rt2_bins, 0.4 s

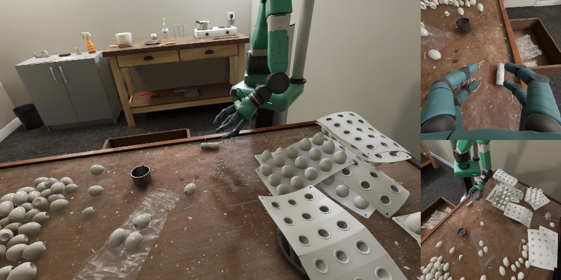R 489 62 101, 53 -59 -62, -75 -67 0, 48, tips 18 -32 146, 18 32 147, -18 32 147, -18 -32 146. Camera 1090 487 520, -66 -53 -53, -59 81 -7

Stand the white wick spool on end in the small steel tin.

0 120 114 107 127 128 106 158 128 128 128 128 128 128 128 128 128 128 128 128
